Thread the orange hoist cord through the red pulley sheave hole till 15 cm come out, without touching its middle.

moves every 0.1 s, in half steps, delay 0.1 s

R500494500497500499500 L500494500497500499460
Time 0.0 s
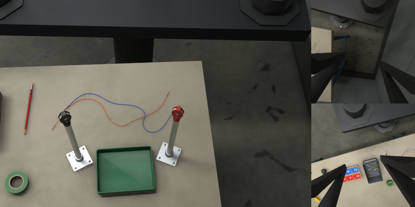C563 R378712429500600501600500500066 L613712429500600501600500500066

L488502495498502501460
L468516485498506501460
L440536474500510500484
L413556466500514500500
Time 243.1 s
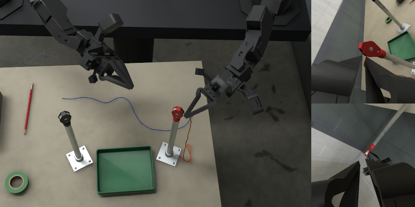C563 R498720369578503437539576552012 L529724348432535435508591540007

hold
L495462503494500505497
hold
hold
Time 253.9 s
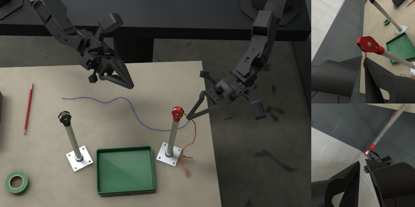C563 R498720369578503438539576552012 L531726347429534439508591541006

L484472504
L483470502496498505500
L487468500
hold
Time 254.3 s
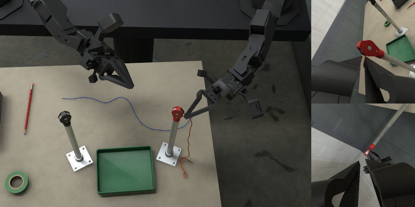C563 R498720369578503438539576552012 L529725348429534438506590542006

L493470499493500504500
hold
hold
hold
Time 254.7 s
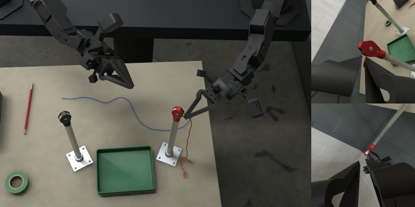C563 R498720369578503438539576552012 L529725347429533438506591542006

hold
hold
hold
hold
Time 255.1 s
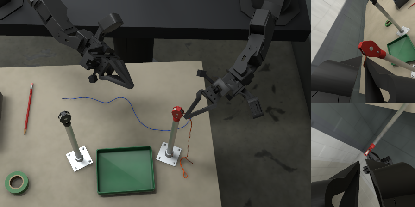C563 R498720369578503438539576552012 L529725347429533438506591542006

hold
hold
hold
hold
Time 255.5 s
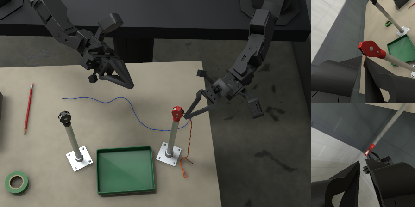C563 R498720369578503438539576552012 L529725347429533438506591542006

L494474501495500503494
hold
hold
hold
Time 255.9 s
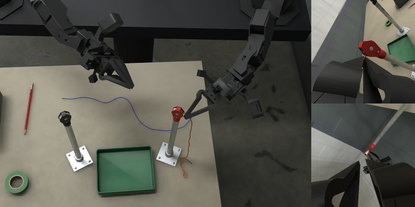C563 R498720369578503438539576552012 L529725347429533438506591542001

hold
hold
hold
hold
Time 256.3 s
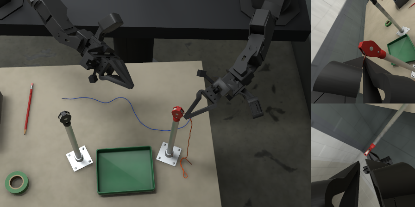C563 R498719369578503438539576552012 L529725347429533438506591542001

L506474495495498503500
L520474487495496503500
L535474480495492503500
L549474473496490505500
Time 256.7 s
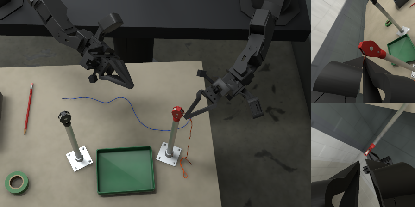C563 R498719369578503438539576552012 L529725347429533438506591541001

L561474466497488504500
L576474459497484504500
L588476453497482504500
L602474444494480501500
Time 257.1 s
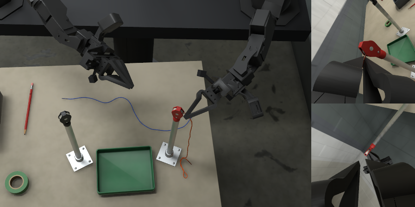C563 R498719369578503438539576552012 L530725347429533438505590543001

L614474437494476501500
L629474432494474501500
L643472425494470501500
L657472420494468501500
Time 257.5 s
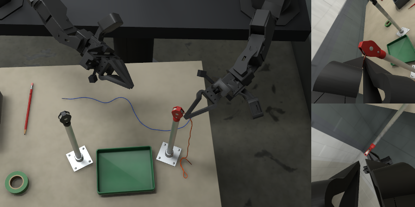C563 R498719369578503438539576552012 L530725347429533438505590543001

L662472417
L664472417
L666472416
L666472416492466502500
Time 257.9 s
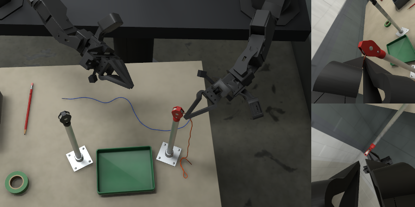C563 R498719369578503438539576552012 L530725347428533439505590543001

R497468504 L501470502495500503500
hold
hold
hold
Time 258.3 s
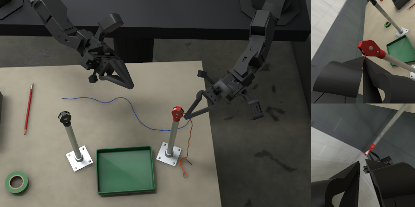C563 R498719369578503437539576552012 L529725347428533439505590543001

hold
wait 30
L493460499495504507500
L483450497493510513500
L475450499493520517500
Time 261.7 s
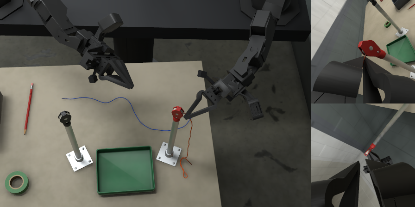C563 R498719369578503437539576552012 L529725347427533440506590543001

L470452502494530523500
L463452507496536527500
L459450512498540530500
L463460515498542526500
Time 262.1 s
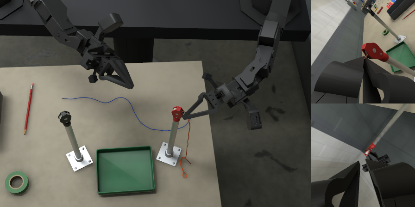C563 R498719369578503437539576552012 L527722347415524453503591541000

L473472514497540521500
L476476514498536519500
L479476515497530515500
L480476514495524512500
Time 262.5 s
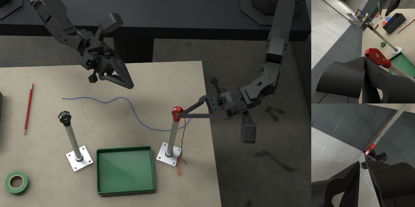C563 R498719369578503437539576552012 L526722347407517468502591542000

L480478514496518509500
hold
hold
hold
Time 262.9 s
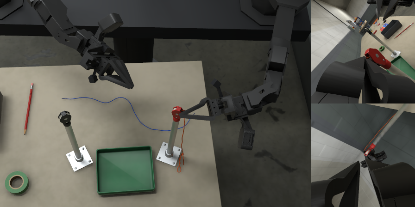C563 R498719369578503437539576552012 L526722347404514475502591542000

hold
hold
hold
hold
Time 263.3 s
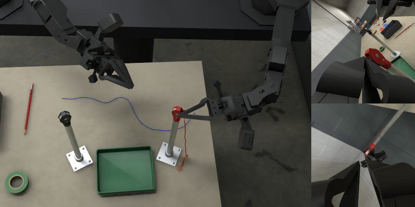C563 R498719369578503437539576552012 L526722347404514475502591542000

hold
hold
hold
hold
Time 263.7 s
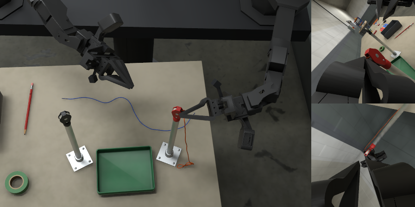C563 R498719369578503437539576552012 L526722347404514475502591542000

hold
hold
hold
hold
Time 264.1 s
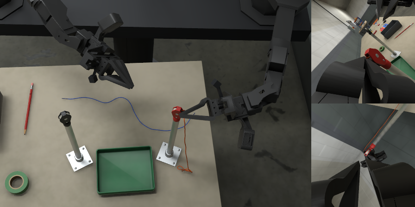C563 R498719369578503437539576552012 L526722347404514475502591542000

hold
hold
hold
hold
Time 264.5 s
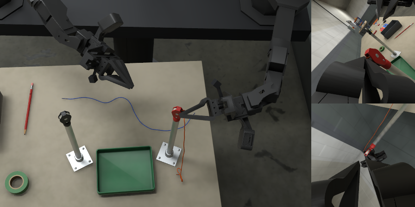C563 R498719369578503437539576552012 L526722347404514475502591542000

hold
hold
hold
hold
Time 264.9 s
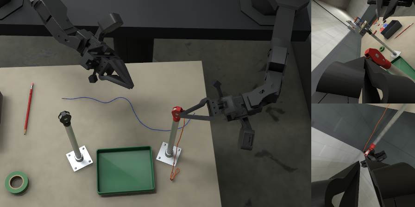C563 R498719369578503437539576552012 L526722347404514475502591542000

hold
hold
hold
hold
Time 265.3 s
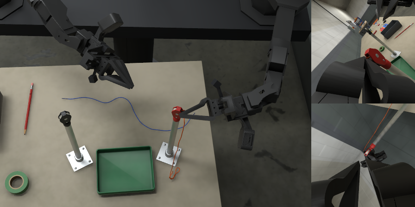C563 R498719369578503437539576552012 L526722347404514475502591542000

hold
hold
hold
hold
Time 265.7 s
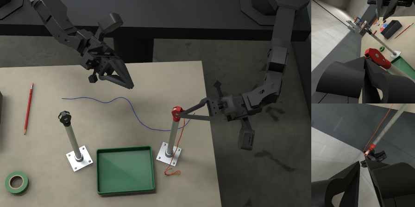C563 R498719369578503437539576552012 L526722347404514475502591542000

hold
hold
hold
hold
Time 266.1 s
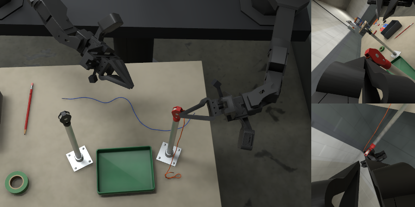C563 R498719369578503437539576552012 L526722347404514475502591542000

hold
hold
hold
hold
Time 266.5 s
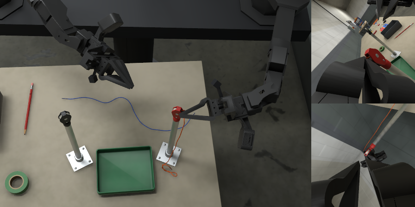C563 R498719369578503437539576552012 L526722347404514475502591542000

hold
hold
hold
hold
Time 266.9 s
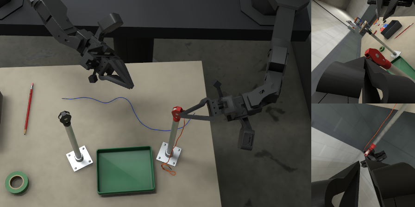C563 R498719369578503437539576552012 L526722347404514475502591542000

hold
hold
hold
hold
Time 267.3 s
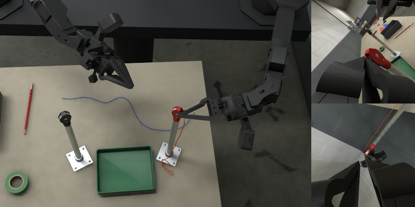C563 R498719369578503437539576552012 L526722347404514475502591542000

hold
hold
hold
hold
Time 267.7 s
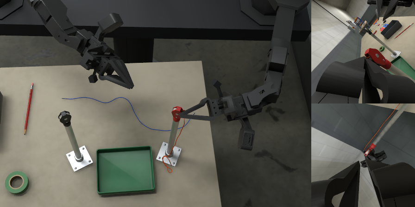C563 R498719369578503437539576552012 L526722347404514475502591542000

hold
hold
hold
hold
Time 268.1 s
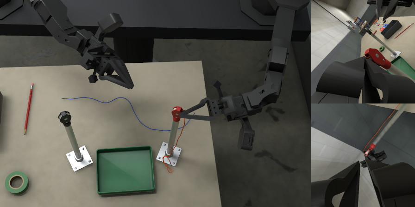C563 R498719369578503437539576552012 L526722347404514475502591542000

hold
hold
hold
hold
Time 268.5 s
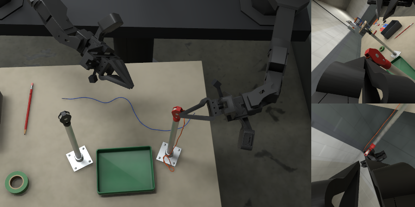C563 R498719369578503437539576552012 L526722347404514475502591542000

hold
hold
hold
hold
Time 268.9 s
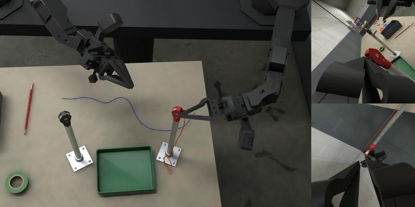C563 R498719369578503437539576552012 L526722347404514475502591542000

hold
L488474511
L495470507495502503500
L500462504493500504500
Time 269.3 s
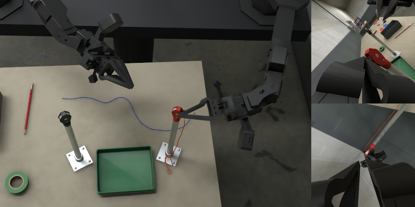C563 R498719369578503437539576552012 L526722347404514475502591542000

L505452502
L510442502489498505500
L513432503488498506500
L517430503486494507500
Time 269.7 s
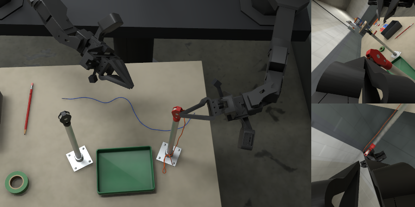C563 R498719369578503437539576552012 L526721347404513475502591542000

L521426501482486509500
L527426500476474506500
L530428501472464503500
L530436502470458499500
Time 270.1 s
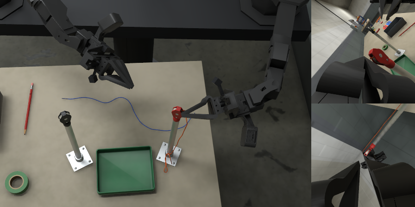C563 R498719369578503437539576552012 L527720346407511466498594535000

L533438503470456499500
L537442502470454498500
L538446501470454499500
L537448502470454499500
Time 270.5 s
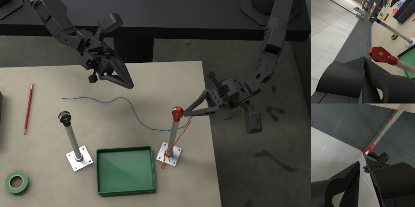C563 R498719369578503437539576552012 L528720347417509445497598521000

L537450502471454501500
L537450502476458501500
L537452502481464503500
L534450501488474506500
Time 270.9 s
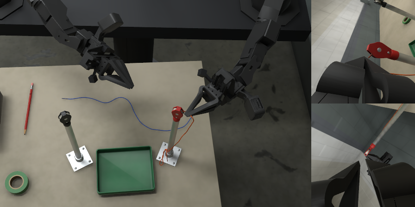C563 R498719369578503437539576552012 L530721347430505429499600508000

L531448500488480508500
hold
hold
L527442500492494506500
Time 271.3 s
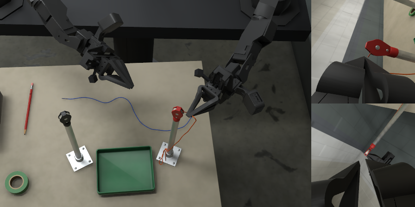C563 R498719369578503437539576552012 L531722347435503424498600506000

hold
hold
hold
hold
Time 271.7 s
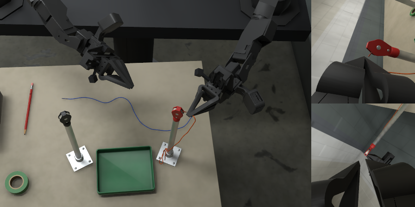C563 R498719369578503437539576552012 L531722347435503424498600506000

hold
hold
hold
hold
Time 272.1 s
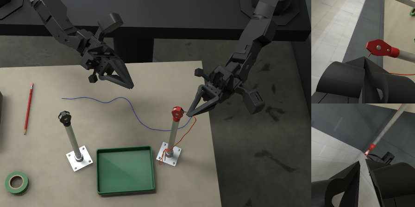C563 R498719369578503437539576552012 L531722347435503424498600506000

hold
hold
hold
hold
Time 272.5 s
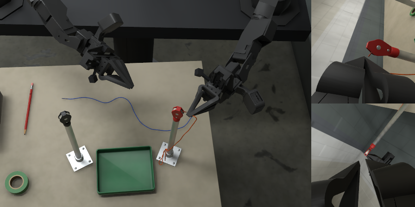C563 R498719369578503437539576552012 L531722347435503424498600506000

hold
hold
hold
hold
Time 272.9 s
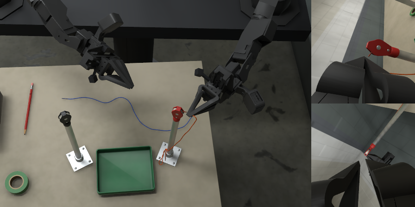C563 R498719369578503437539576552012 L531722347435503424498600506000

hold
hold
hold
hold
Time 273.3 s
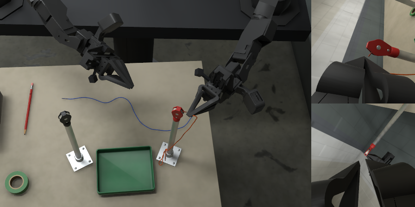C563 R498719369578503437539576552012 L531721347435503424498600506000

hold
hold
hold
hold
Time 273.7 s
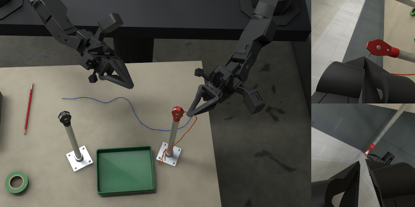C563 R498719369578503437539576552012 L531721347435503424498600506000

hold
hold
hold
hold
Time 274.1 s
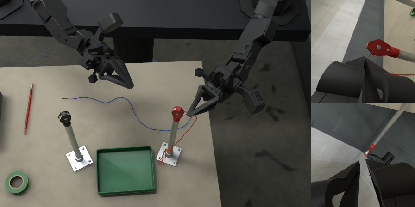C563 R498719369578503437539576552012 L531721347435503424498600506000

hold
hold
hold
hold
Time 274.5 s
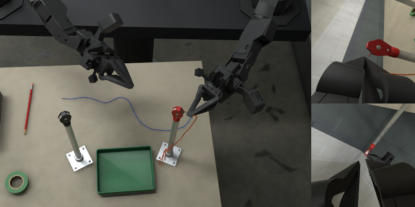C563 R498719369578503437539576552012 L531721347435503424498600506000

hold
hold
hold
hold
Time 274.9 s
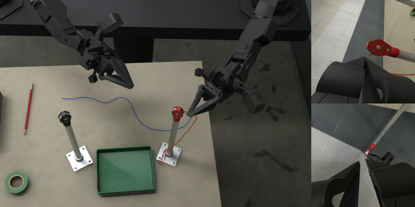C563 R498719369578503437539576552012 L531721347435503424498600506000

hold
hold
hold
hold
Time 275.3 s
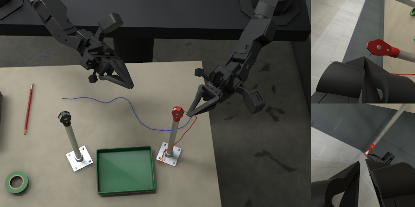C563 R498719369578503437539576552012 L531721347435503424498600506000

hold
hold
hold
hold
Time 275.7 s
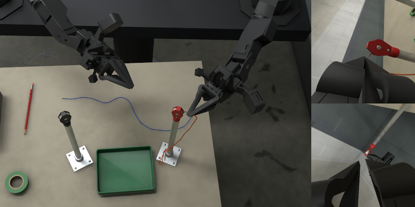C563 R498719369578503437539576552012 L531721347435503424498600506000

hold
hold
hold
hold
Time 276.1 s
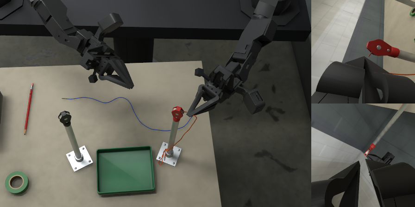C563 R498719369578503437539576552012 L531721347435503424498600506000

hold
hold
hold
hold
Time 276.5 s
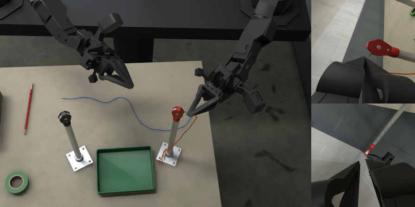C563 R498719369578503437539576552012 L531721347435503424498600506000

hold
hold
hold
hold
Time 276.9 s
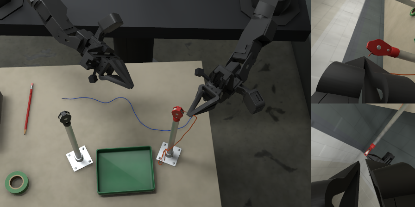C563 R498719369578503437539576552012 L531721347435503424498600506000

hold
hold
hold
hold
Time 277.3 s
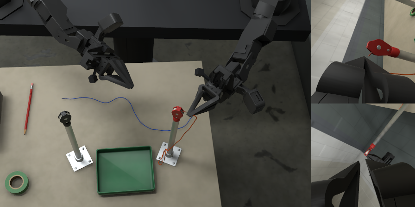C563 R498719369578503437539576552012 L531721347435503424498600506000

hold
hold
hold
hold
